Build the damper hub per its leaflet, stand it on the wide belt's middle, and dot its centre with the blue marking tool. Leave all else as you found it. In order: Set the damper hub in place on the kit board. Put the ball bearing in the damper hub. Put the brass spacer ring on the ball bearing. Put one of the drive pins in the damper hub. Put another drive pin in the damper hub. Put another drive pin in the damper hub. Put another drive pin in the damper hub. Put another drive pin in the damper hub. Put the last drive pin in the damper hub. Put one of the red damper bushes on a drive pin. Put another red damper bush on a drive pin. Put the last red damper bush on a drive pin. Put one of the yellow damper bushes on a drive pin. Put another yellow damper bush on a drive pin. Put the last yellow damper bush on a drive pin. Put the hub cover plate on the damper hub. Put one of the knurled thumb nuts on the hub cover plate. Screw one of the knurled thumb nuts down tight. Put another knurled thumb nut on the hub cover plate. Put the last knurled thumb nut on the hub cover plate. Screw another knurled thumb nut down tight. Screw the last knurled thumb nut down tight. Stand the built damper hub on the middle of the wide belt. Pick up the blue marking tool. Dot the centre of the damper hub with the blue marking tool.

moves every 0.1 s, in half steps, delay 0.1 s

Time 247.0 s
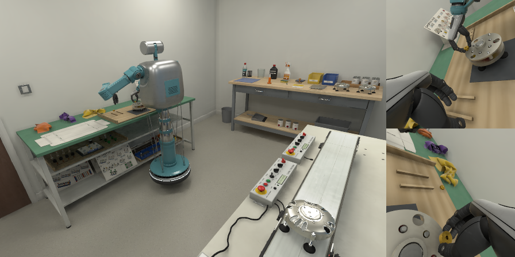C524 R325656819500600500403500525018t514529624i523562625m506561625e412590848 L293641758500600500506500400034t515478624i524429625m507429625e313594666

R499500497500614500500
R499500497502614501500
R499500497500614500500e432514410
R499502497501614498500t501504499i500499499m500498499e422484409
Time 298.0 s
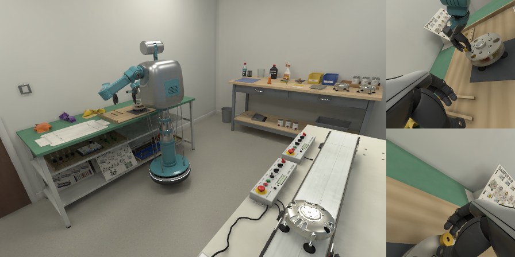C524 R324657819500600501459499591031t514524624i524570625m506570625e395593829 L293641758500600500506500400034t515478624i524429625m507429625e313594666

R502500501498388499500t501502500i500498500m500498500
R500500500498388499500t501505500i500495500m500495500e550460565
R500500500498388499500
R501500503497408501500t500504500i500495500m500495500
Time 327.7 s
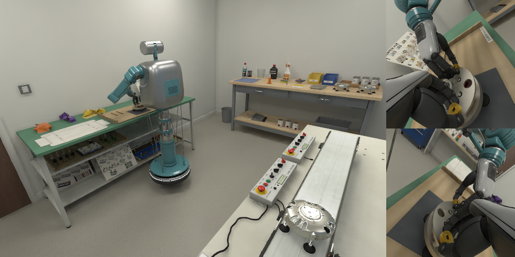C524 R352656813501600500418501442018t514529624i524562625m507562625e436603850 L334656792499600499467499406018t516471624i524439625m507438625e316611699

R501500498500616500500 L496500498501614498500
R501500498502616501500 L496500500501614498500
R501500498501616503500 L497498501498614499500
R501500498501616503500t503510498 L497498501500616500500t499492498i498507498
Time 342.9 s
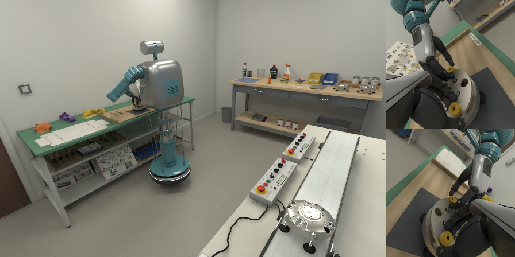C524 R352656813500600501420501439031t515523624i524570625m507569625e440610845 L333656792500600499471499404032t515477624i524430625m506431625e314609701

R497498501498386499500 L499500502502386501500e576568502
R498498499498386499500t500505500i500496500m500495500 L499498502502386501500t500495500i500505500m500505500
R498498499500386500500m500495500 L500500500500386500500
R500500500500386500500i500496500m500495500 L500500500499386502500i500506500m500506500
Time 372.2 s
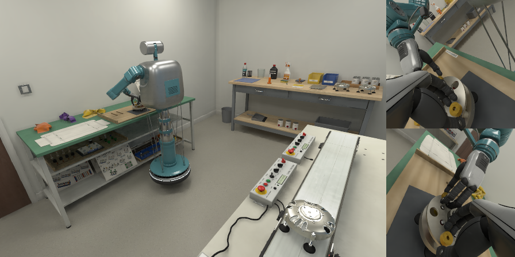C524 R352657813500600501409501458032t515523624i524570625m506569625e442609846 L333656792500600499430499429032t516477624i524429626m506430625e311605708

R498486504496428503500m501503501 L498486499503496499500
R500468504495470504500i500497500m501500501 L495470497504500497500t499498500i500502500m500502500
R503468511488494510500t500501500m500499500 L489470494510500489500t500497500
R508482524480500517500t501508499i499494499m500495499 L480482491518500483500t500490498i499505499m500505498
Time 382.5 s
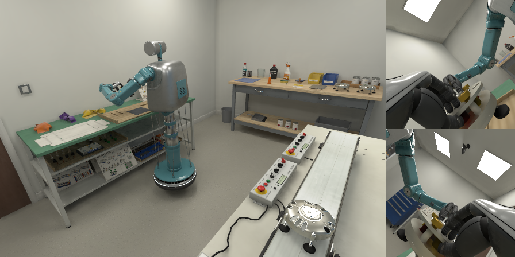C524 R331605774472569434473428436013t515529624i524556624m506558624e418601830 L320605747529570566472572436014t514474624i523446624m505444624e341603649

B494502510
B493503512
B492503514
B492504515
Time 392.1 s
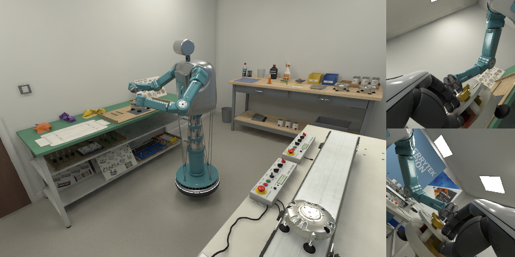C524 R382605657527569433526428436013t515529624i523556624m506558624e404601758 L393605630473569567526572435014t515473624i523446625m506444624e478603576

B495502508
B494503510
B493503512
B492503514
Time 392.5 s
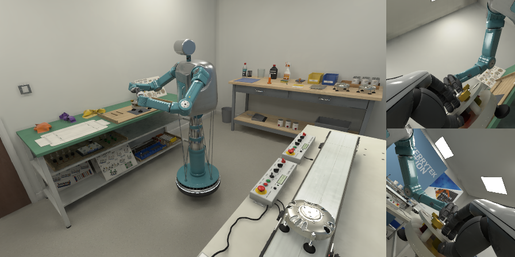C524 R385605655528569434527428436013t515529624i523556624m506558624e404601756 L397605628472570566527572436014t515473624i523446625m506444624e483603575

B492503515
B491503516
B491504516
B491504516
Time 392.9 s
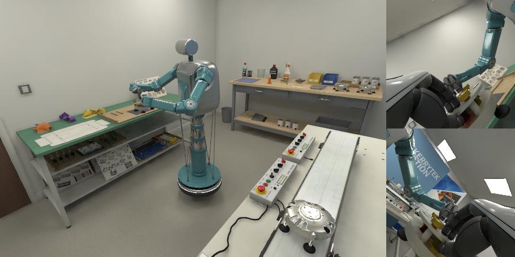C524 R391605650531569435530428438013t515529624i523556624m506558624e405601751 L403605623469569565530572437014t515473624i523446625m506444624e492603575

B491503516
B491503515
B492503513
B493503512
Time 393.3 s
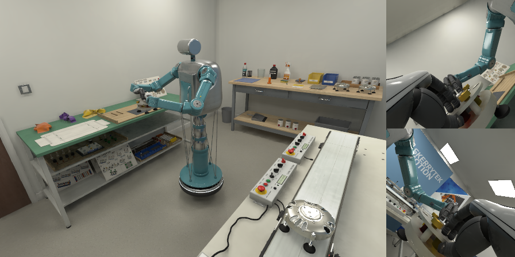C524 R397605645535569437533428439013t515529624i523556624m506558624e407601747 L411604619466569563533572439013t515473624i523446625m506444624e502603575

B494503511
B495502509
B497501506
hold
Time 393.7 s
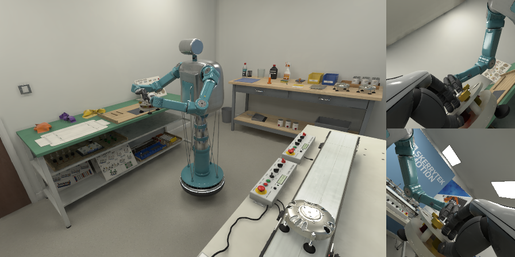C524 R402605641537569438535428440013t515529624i523556624m506558624e408601744 L417604616463569562535572440013t515473624i523446625m506444624e509603575

B499500502
B496502506
B492503513
B489504519
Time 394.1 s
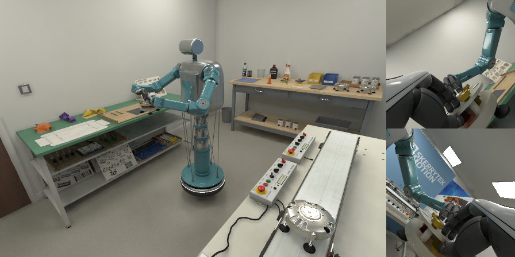C524 R403605640538569438536428441013t515529624i523556624m506558624e408601743 L418605615463570561536572441014t515473624i523446625m506444624e511603575

B489504520
B491504515
B496502508
hold
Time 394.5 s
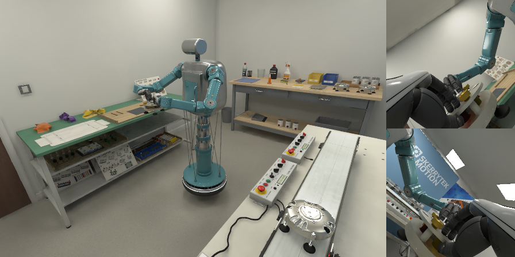C524 R411605635541569441539428443013t515529624i523556624m506558624e410601738 L428604611459569559539572443013t515473624i523446625m506444624e522603576

hold
hold
hold
hold
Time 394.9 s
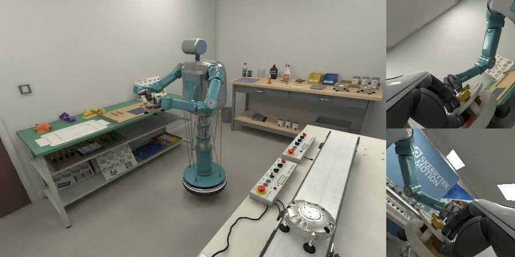C524 R411605635541569441539428443013t515529624i523556624m506558624e410601738 L428605611459570559539572443014t515473624i523446625m506444624e523603576

Rt502527490i498493497
hold
hold
R501494503500500500500 L503494499500500500500
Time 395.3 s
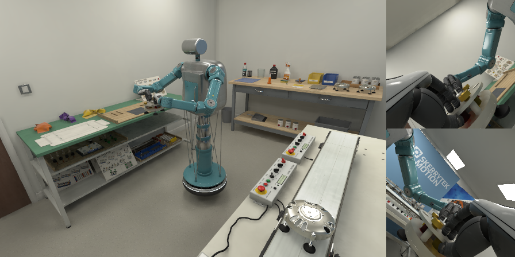C524 R411605635541569441539428443013t514529624i523556624m506558624e410601738 L428605611459569559539572443014t515473624i523446625m506444624e523603576

hold
B503496505
Lt502474490m499508496 B510489514
B518480526
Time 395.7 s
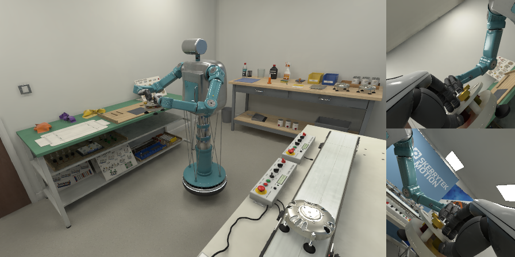C524 R411604634542568440539427444013t514530624i523556624m506559625e410601737 L428604610458568560539573444013t515472624i523446625m506444625e523603577

B526472537
B533465547
B538460554
L500498500 B541457558
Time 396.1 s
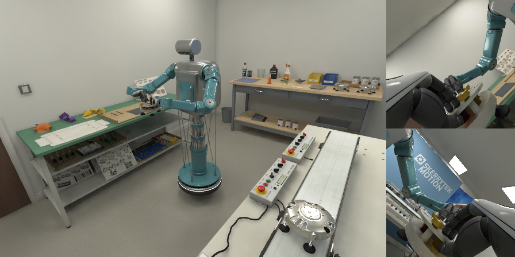C524 R402605627548568445545427449013t514530624i523556624m506559625e390601729 L422604604452568555545573449013t515472624i523446625m506444624e520603581

B543455561
B543455561
R502496501 B541456559
B538460555
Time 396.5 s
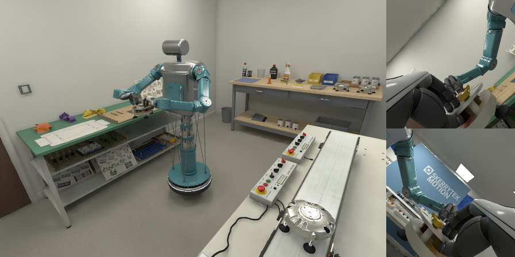C524 R389605611558568455553427458013t514530624i523556624m506559625e358601709 L412604593443568545554573458013t515472624i523446625m506444624e513603588

B533465548
B527471539
B520479529
B512487518
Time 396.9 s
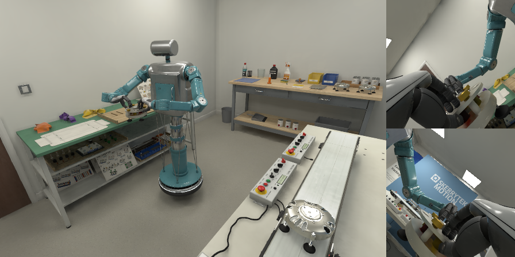C524 R380605596564568464559427467013t514530624i523556624m506559625e335602689 L406604582436568536559573466013t515472624i523446625m506444624e507603593

B505494507
B504495507
B511488517
B520478529
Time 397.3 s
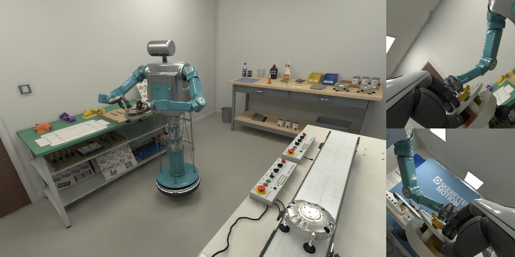C524 R379605593565568467561427469013t514530624i523556624m506559624e330602683 L406604579435568534561573469013t515472624i523446625m506444624e505603594

B529470539
B535463548
B540459554
B543457558
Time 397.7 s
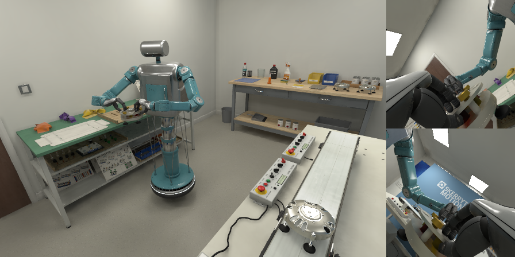C524 R375605580569568474564427476013t514530624i523556624m506559625e315602664 L403604570432568526564573476013t515472624i523446625m505444624e500603597

B544456560
B544456560
B542458558
B538462553
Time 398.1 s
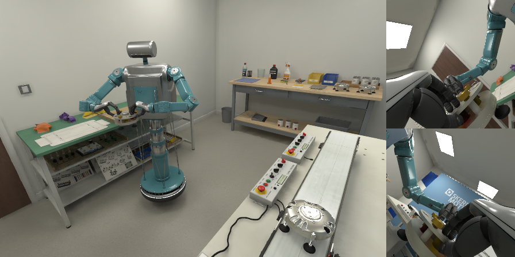C524 R370605560572568488567427488013t514530624i523556624m506559625e297602631 L399604555428568513567573488013t515472624i523446625m505444624e490603599

B532467545
B525473536
B518481526
B510489515
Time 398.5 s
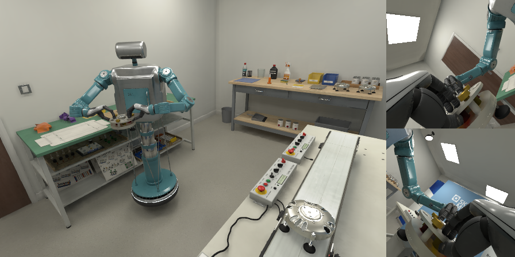C524 R370605543573568498568427498013t514530624i523556624m506559625e287602604 L399604542427568502568573498013t515472624i523446625m505444624e483603599

B504495507
B506494509
B514486519
B523476531
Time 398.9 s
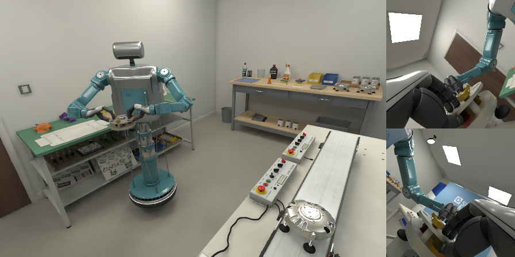C524 R371604540573568501568427501013t514530624i523556624m506559624e285602597 L401604540427568499568573500013t515472624i523446625m505444624e481603600

B530468541
B536462550
B541458556
B544456559
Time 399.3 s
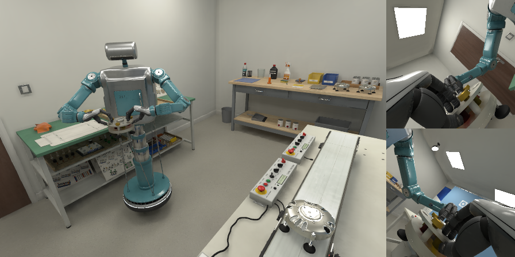C524 R372605526573568510567427509013t514530624i523556624m506559625e280602572 L402604530427568491568573509013t515472624i523446625m505444624e475603599

B545456560
B544457559
B540460556
B536464550
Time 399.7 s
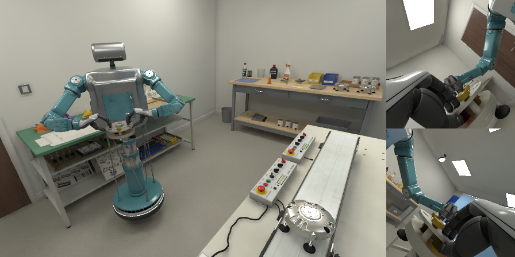C524 R378605505570568523565427521013t514530624i523556624m506559625e279602534 L406604515430568477565573521013t515472624i523446625m505444624e466603596

B530469542
B523476533
B516484522
B508492511
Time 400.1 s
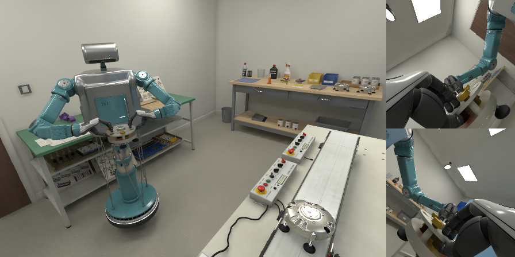C524 R385605491566568532561427530013t514530624i523556624m506559625e283601507 L412604504434568468561573530013t515472624i523446625m505444624e460603594

B504495507
B507490514
B515480526
B524470539
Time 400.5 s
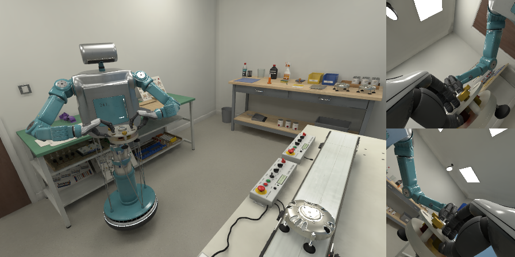C524 R388604490564568535560427532013t514530624i523556624m506559625e285602500 L414604504435568465560573532013t515472624i523446625m505444624e458603593

B531462549
B535457557
B538454562
B540453565
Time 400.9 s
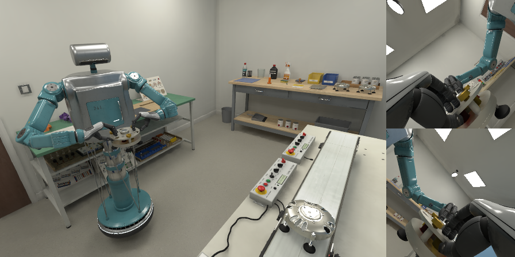C524 R396605477559568544555427540013t514530624i523556624m506559625e293602473 L419604495441568457555573540013t515472624i523446625m505444624e450603591

B540453564
B538455561
B535459556
Rt504526490i499493498m500496500 B530465548
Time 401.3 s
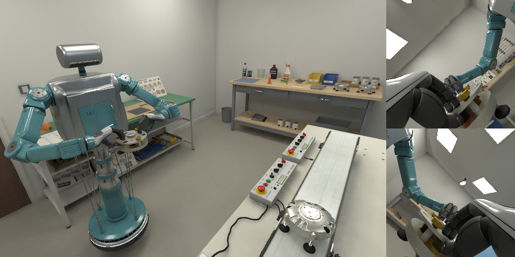C524 R410605464549568555546427550013t514530624i523556624m506559625e310602440 L430604486451568446546573551013t515472624i523446625m505444624e441603587

B523472538
B515480527
B508490514
B504495507
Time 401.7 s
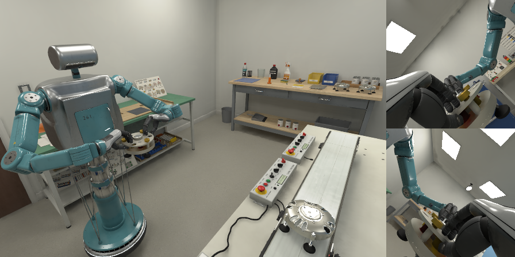C524 R420605457542568560539427556013t515530624i523556625m506559625e324602421 L437604481458568440539573556013t515472624i523446625m505444624e436603583

B506492511
B513482524
B522472538
B529464549
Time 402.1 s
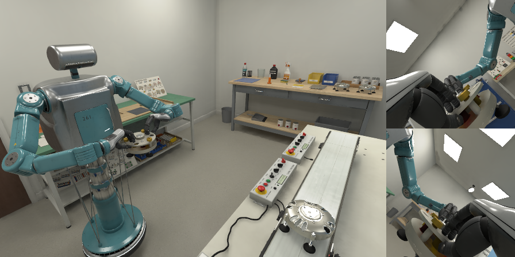C524 R423604457539568562536427558013t515530624i523556625m506558625e329602415 L439604482460568438537573557013t515472624i523446625m505444624e434603582

B534458557
B538454563
B540452566
B540452566
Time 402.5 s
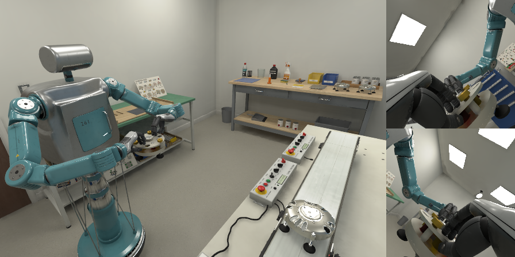C524 R438605450528568568526427563013t515530624i523556625m506559625e352602394 L450604478472568433526573563013t515472624i523446625m505444624e427603576

B538455564
B534459558
B529464550
B523471540
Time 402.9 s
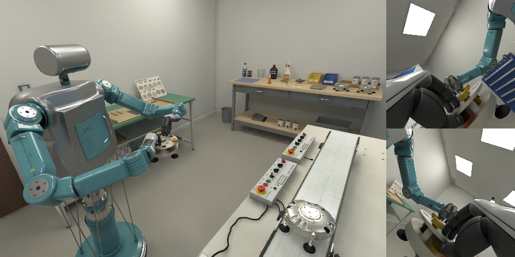C524 R457605446514568572513427567013t515530624i523556625m506559625e383602375 L463604476485568428513573567013t515472624i523446625m505444624e421603568

B517480529
B509489516
B504495507
B505492510
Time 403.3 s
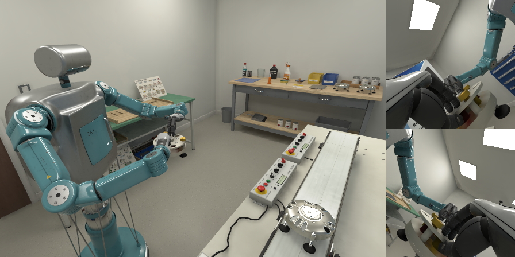C524 R466605446507568573507426567013t515530624i523556625m506559625e400602368 L469604476492568427507573568013t515472624i523446625m505444624e418603563

B513483522
B521472535
B528464546
B534458555
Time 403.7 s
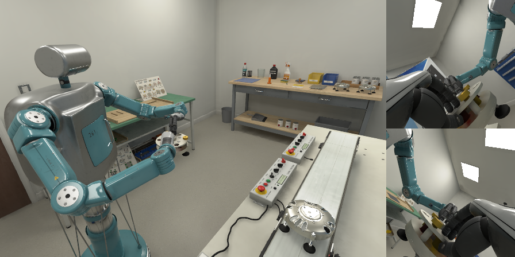C524 R471604447503568573502427568013t515530624i523556625m506559625e411602364 L472604477497568427503573568013t515472624i523446625m505444624e417603560

B537454560
B539452563
B540451564
B538453562
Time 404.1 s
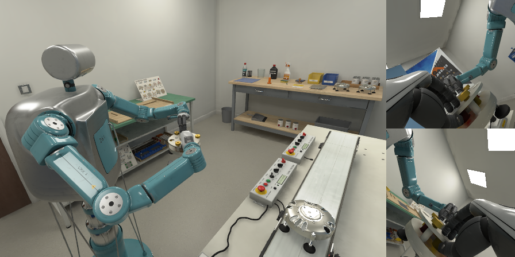C524 R489605448489568573490427567013t515530624i523556625m506559625e444602356 L485604478510568428490573567013t515472624i523446625m505444624e415603550

B535457557
B530463550
B524469541
B518477530
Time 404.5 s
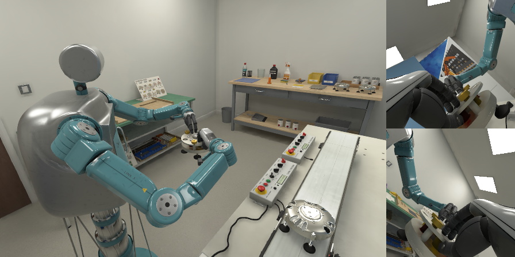C524 R506605453476568570478427564013t515530624i523556625m506559625e478602354 L496604481523568431478573565013t515472624i523446625m505444624e414603540

B510487518
B503496506
hold
hold
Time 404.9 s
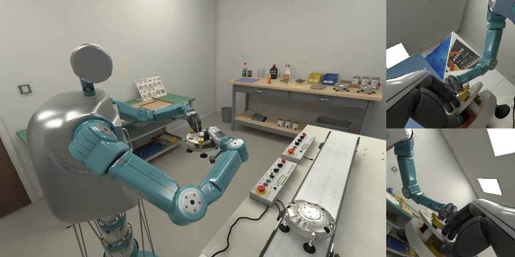C524 R512605456472568568474427563013t515530624i523556625m506559625e490602355 L500604483527568432474573563013t515472624i523446625m505444624e414603537

hold
hold
hold
Rt502526490i499494498m500496498
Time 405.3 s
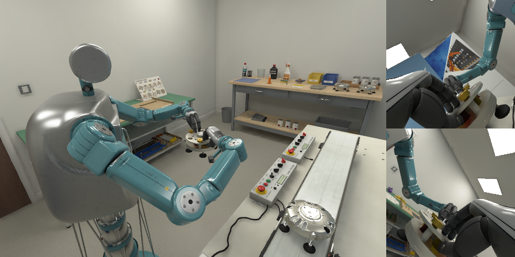C524 R511605456472568568475427563013t515530624i523556625m506558625e489602355 L500604483527568432474573563013t515472624i523446625m505444624e414603537

hold
hold
R499494497500500500500 L497494501500500500500
L497494501
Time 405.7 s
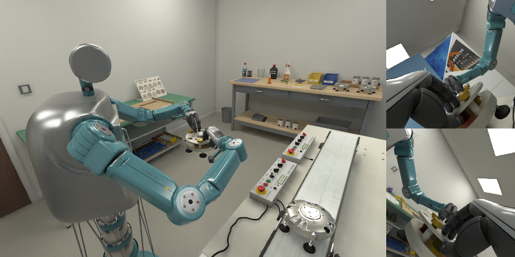C524 R511605456472568568475427563013t515530624i523556625m506559625e489602355 L500604483527568432475573563013t514472624i523446625m505444624e414603537

R498496499
hold
B501501499
B507505495
